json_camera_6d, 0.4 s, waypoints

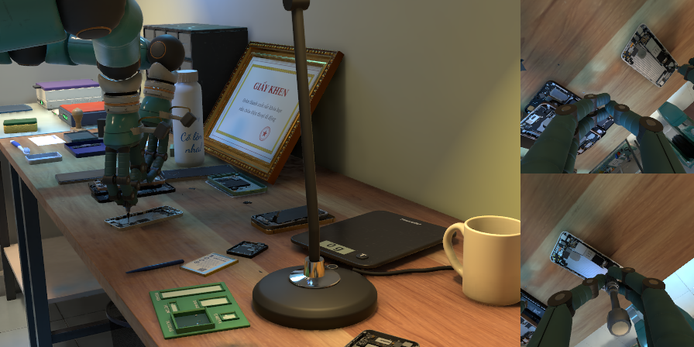R -226 37 1239, 3 97 25, -26 25 -93, 3, tips 0 -9 145, 12 9 146, -12 13 145. L -223 -1 1384, -18 98 1, -34 -5 -94, 0, tips 0 6 145, 12 -4 146, -12 -3 146. Base. Camera 391, -2 -97 -25
{"right": {"position": [-0.226, 0.037, 1.239], "rotation": [0.965, 0.038, -0.259, -0.260, 0.248, -0.933], "gripper": 0.003, "thumb": [0.000, -0.009, 0.145], "index": [0.012, 0.009, 0.146], "middle": [-0.012, 0.013, 0.145]}, "left": {"position": [-0.223, -0.001, 1.384], "rotation": [0.922, 0.174, -0.345, -0.341, -0.052, -0.939], "gripper": 0.000, "thumb": [0.000, 0.006, 0.145], "index": [0.012, -0.004, 0.146], "middle": [-0.012, -0.003, 0.146]}, "base": [0.000, 0.000, 0.000]}

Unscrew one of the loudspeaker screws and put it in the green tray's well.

{"right": {"position": [-0.226, 0.035, 1.239], "rotation": [0.965, 0.038, -0.260, -0.261, 0.247, -0.933], "gripper": 0.000, "thumb": [0.000, 0.011, 0.135], "index": [0.012, -0.001, 0.142], "middle": [-0.012, -0.009, 0.134]}, "left": {"position": [-0.223, 0.000, 1.384], "rotation": [0.922, 0.174, -0.345, -0.341, -0.052, -0.939], "gripper": 0.000, "thumb": [0.000, 0.004, 0.144], "index": [0.012, -0.002, 0.145], "middle": [-0.012, -0.002, 0.146]}, "base": [0.000, 0.000, 0.000]}
